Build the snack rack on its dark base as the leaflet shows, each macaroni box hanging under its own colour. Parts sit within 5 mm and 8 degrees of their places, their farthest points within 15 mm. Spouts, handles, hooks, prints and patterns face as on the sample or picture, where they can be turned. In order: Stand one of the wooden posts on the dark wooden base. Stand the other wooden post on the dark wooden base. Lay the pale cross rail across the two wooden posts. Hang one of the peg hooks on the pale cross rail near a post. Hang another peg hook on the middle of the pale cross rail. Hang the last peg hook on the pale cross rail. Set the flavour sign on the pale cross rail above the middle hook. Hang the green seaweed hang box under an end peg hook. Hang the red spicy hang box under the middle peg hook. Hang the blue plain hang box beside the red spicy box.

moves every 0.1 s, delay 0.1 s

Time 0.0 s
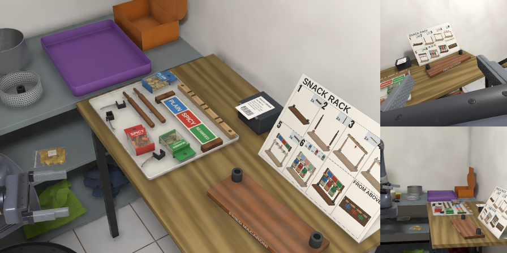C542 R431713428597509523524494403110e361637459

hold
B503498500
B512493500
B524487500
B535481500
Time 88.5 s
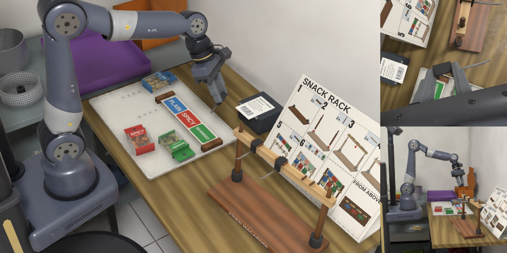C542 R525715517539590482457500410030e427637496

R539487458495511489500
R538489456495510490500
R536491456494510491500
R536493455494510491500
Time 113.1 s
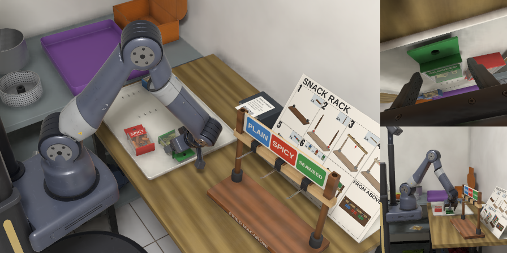C542 R489776533461574555418499443079e471657496

R495509505
R497505503
hold
hold
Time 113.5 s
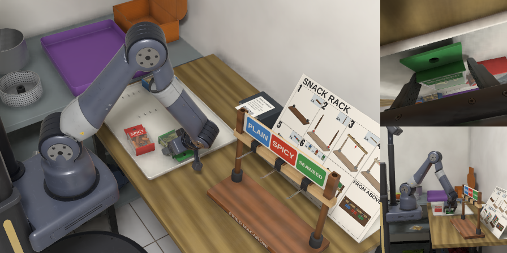C542 R488779535461574555418500443079e474659498

R500499500500500500497
R500499500500500500496
hold
R499500499500500500497
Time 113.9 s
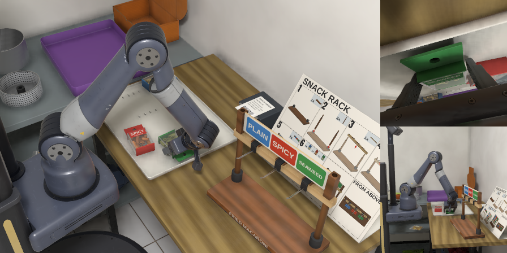C542 R488779535461574555418500443075e474659498

hold
R499500500500500500497
R500499500
R500499500500500500497
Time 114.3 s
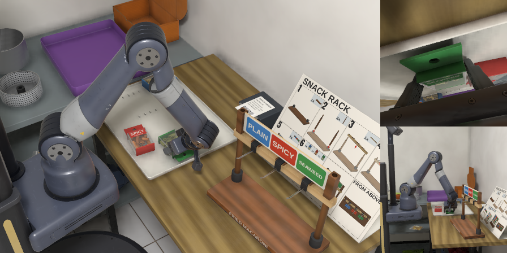C542 R488780535461574555418499443069e474659498

hold
R499500500501500500497
hold
R499500499500500500497
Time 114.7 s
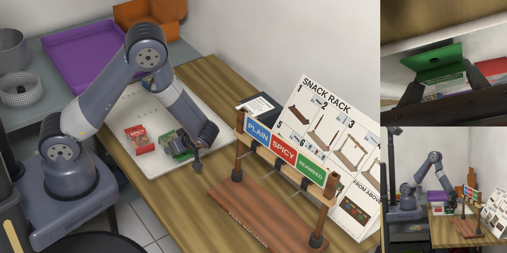C542 R488779535461574555418500443064e474659498

hold
R500500500
R500498500
R500490500
R499480500
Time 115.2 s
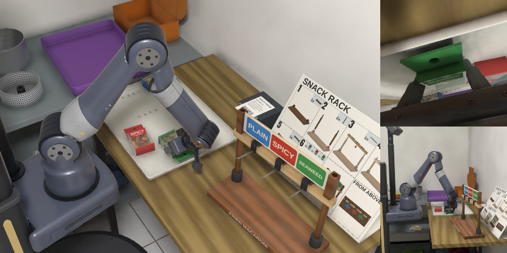C542 R488779535461574555418500443064e474659498

R499472500
R499470500
R500480500
hold
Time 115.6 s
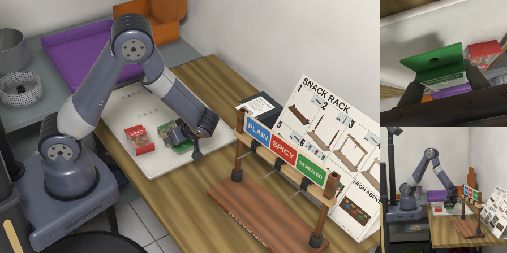C542 R488768535462574555418500443064e466653497

hold
hold
hold
R498494490500497496500
R497489479499494491500
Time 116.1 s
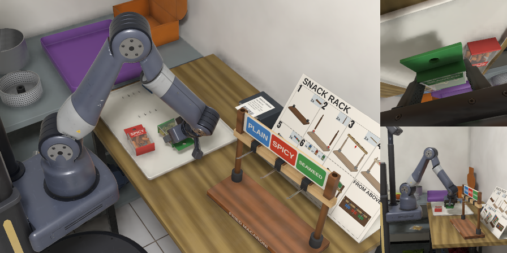C542 R488767535461574555418500443064e465652497

R498488470498492487500
R500491466497490486500
R503492465497489485500
R505493465498490484500
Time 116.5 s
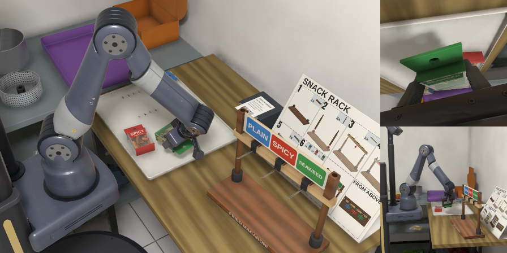C542 R487763524469581549426511434064e456646492

R506494465498490485500
R509495465497490485500
R512495465497490485500
R514495465497490485500
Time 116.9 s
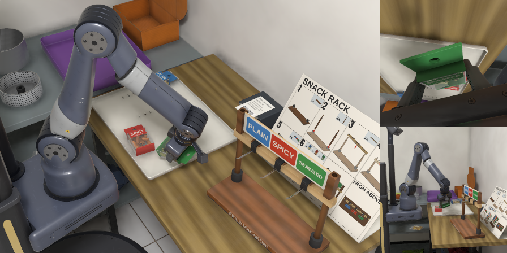C542 R490760508482589542442525423064e448642487

R517494464497489485500
R520494464497489485500
R523494464497490485500
R525494464498490485500
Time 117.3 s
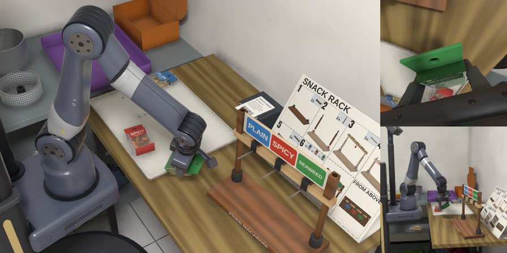C542 R498758492496593537462533414064e444641483

R528494463498489485500
R529494464498489485500
R531494464498489485500
R531494465498489485500
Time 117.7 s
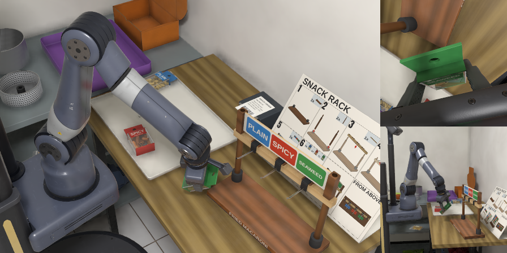C542 R510755477511593535484537408064e445642477

R530494466498489485500
R531494467499489485500
R531494469499489485500
R530494471498489485500
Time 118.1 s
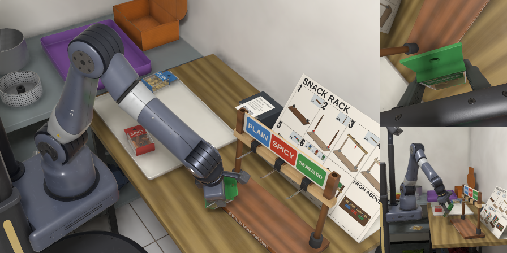C542 R523753461526589537508536407064e450646470

R529493472498489485500
R528494474498489485500
R527494477497489485500
R525493479497489485500
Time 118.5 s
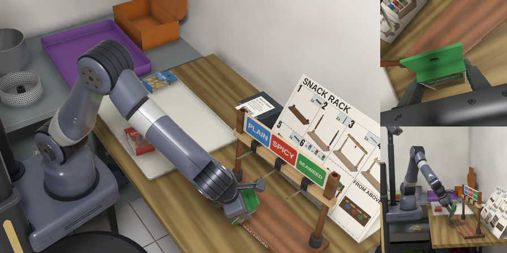C542 R536750449538583540531529409064e456651462

R524492481497489485500
R524493483497490485500
R524492485497490485500
R522492488497490485500
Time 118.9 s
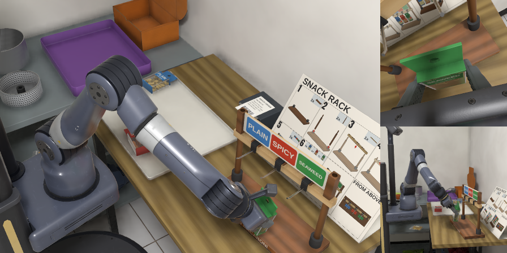C542 R547747440549575544550516415064e460656456

R520493494497491487500
R517494498497493490500
R510496501
hold
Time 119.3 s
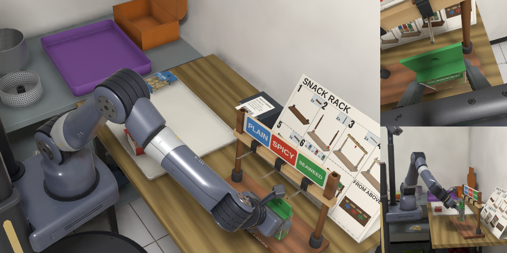C542 R556745437556568548563502423064e464661452

R500499501500500499500
R499499500
hold
hold
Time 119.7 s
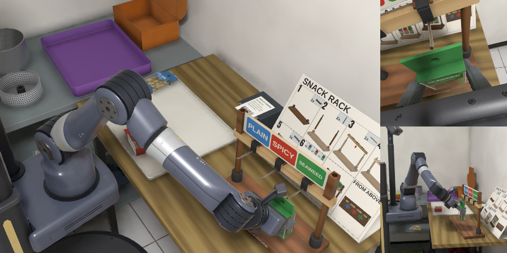C542 R557744437557567548564500423064e464661452

hold
R499500501
R499500502
R499499502
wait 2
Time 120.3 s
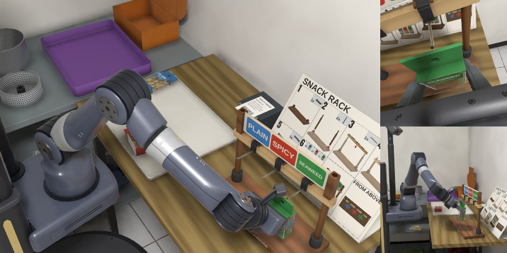C542 R557744437557567548564500423064e464661452

hold
R503499504
R507500507
R508501508
R508501507
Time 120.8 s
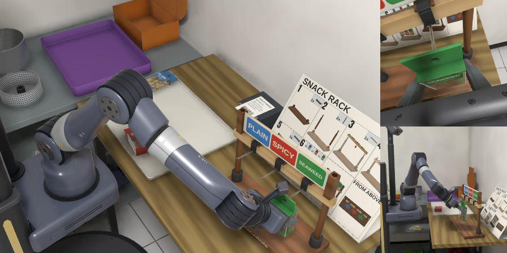C542 R559745439557567548564500423064e465661453

R507502506
R507503506
R508503508
R510501510
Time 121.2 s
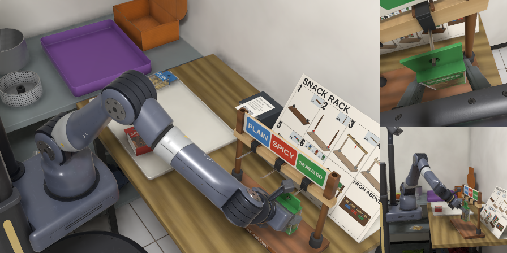C542 R562746442557567548564500423064e467663453

R509501509
R508501507
R505502504
R502503502
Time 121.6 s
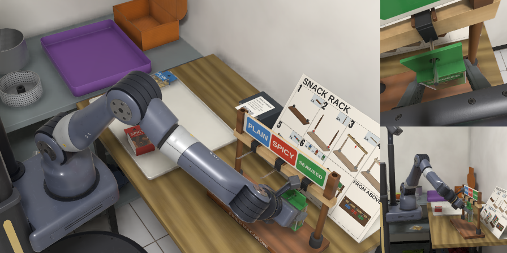C542 R566747445557567548564500423064e470664455

hold
hold
hold
R499499500500500500511
hold
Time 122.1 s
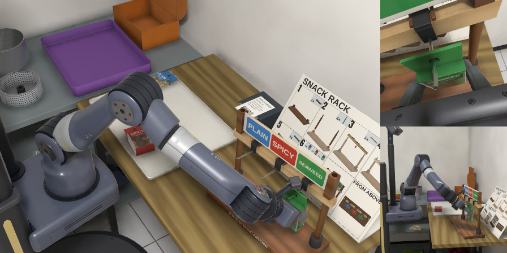C542 R567748445557567548564500423064e471665455

hold
R499500501
R494498497
R485495489
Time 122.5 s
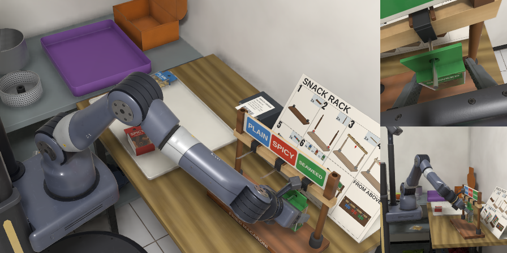C542 R567748445557567548564500423075e470665455

R478492482
R474491479
R467493487499497501500
R459494500497492501500
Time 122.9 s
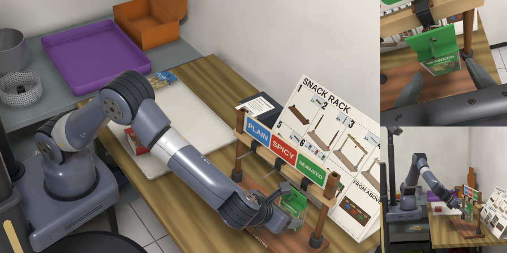C542 R558745438557567548564500423075e465662452

R456497516495488502504
R458501531495486502500
R462504541495485503500
R466506545496485503500
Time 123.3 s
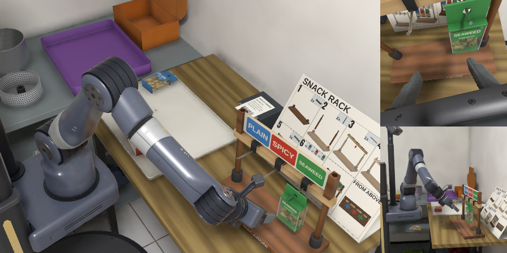C542 R541744444548571552575498434079e457654456

R468507547496485503500
R470507546496486503500
R471507546496486502500
R470508546497487502500
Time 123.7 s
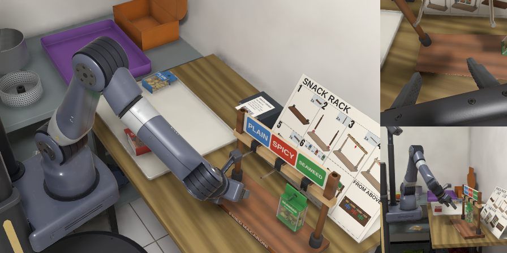C542 R527747463533576556587497452079e452648465

R470508545497487503500
R470508544496487503500
R469509543496487503500
R468509543496488502500
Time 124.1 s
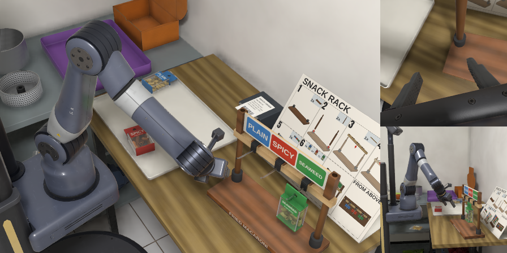C542 R514751483520580557595498470079e447643474

R468509542496488502500
R466509542495487502500
R466509540495487502500
R465509538495488502500
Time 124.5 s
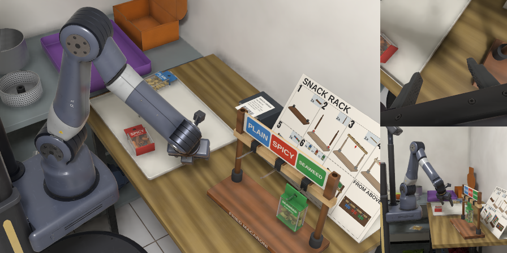C542 R500755502507584554599500488079e442640482

R463510537495487502500
R462510537494486501500
R462509536494486500500
R461509535494486499500
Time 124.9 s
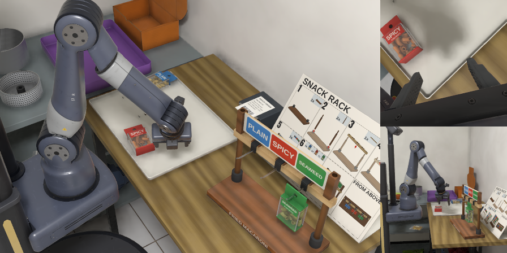C542 R484759518495589546600502508079e437638490

R461509533495485499500
R461509532495484498500
R465509530495485498500
R471509525497487498500
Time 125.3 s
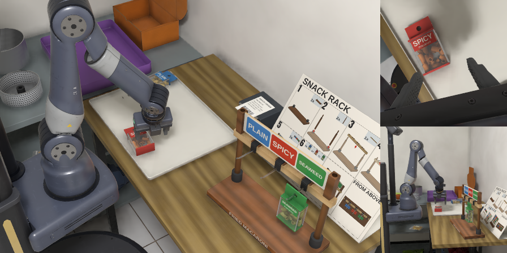C542 R467763533488593536595501530079e432637496

R482507516499491499500
R492503507
hold
hold
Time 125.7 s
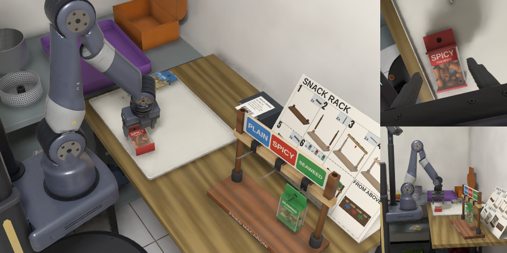C542 R458766541485594530590500543079e431638501

hold
hold
R501500499
hold
hold
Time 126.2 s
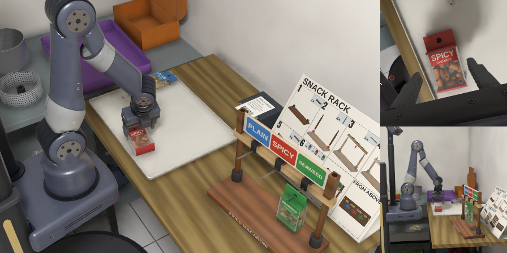C542 R458766541485594531590500543079e431638501

hold
R499511503
R498522506
R497526507499500500500
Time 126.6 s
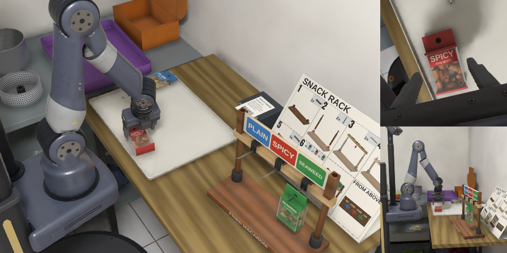C542 R458770541485594531590500543079e433638502

R498523506
R498518505
R498513504
hold
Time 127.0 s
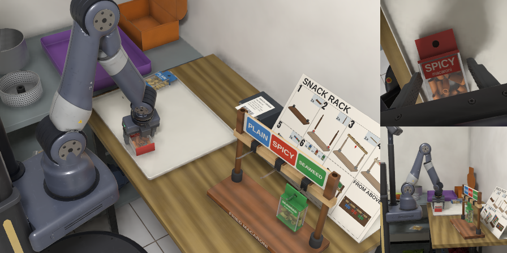C542 R457779544485594530590501543079e443643510

R500502500
hold
R500499499500500500497
R500499499500500500496
